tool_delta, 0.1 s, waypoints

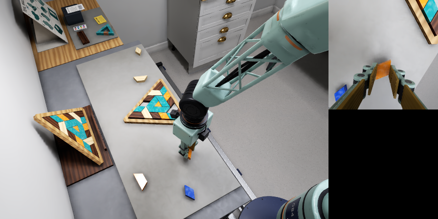R 87 853 405, 0 100 0, 67 0 74, 32. Base. Camera 926, -1 81 58, 100 1 0

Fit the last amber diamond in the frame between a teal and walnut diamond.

R571514478500499535490 B500500500
